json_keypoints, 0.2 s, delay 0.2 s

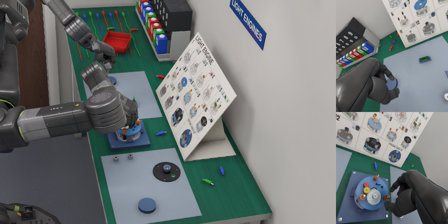R 464 -58 84, 0 1 -100, 91 -40 0, 13, tips 15 27 124, 15 67 125, 7 43 73, -10 40 66, -21 39 60. L 442 247 112, 0 0 -100, -94 -35 0, 11, tips 15 -28 124, 15 -66 125, 6 -43 74, -10 -40 66, -21 -39 59. Base. Camera 163 -1469 1246, 24 76 -60, 97 -25 8
{"right": {"points": [464.5, -58.8, 204.3, 449.1, -51.3, 84.4, 479.4, -64.7, 84.2], "thumb": [15.2, 26.8, 124.0], "index": [15.0, 66.7, 125.2], "middle": [6.7, 43.3, 73.5], "ring": [-10.0, 40.4, 65.8], "little": [-21.0, 38.7, 60.0]}, "left": {"points": [442.5, 247.0, 231.6, 427.9, 241.2, 111.6, 456.9, 252.1, 111.5], "thumb": [15.3, -28.4, 123.9], "index": [15.1, -65.7, 125.3], "middle": [6.3, -43.3, 74.3], "ring": [-9.9, -40.0, 66.1], "little": [-21.5, -39.1, 59.5]}, "base": [0.0, 0.0, 0.000]}

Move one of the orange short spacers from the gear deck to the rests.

{"right": {"points": [464.1, -58.8, 183.3, 450.7, -52.2, 63.3, 477.2, -63.9, 63.2], "thumb": [15.2, 31.1, 123.5], "index": [15.5, 62.7, 124.5], "middle": [6.1, 43.2, 73.6], "ring": [-10.0, 40.5, 65.8], "little": [-21.0, 38.7, 59.0]}, "left": {"points": [442.7, 246.9, 231.5, 427.9, 241.3, 111.5, 457.0, 252.3, 111.4], "thumb": [15.4, -28.2, 124.0], "index": [14.8, -65.2, 125.2], "middle": [6.2, -43.3, 73.9], "ring": [-9.9, -40.0, 65.9], "little": [-21.0, -39.1, 59.3]}, "base": [0.0, -0.1, 0.000]}
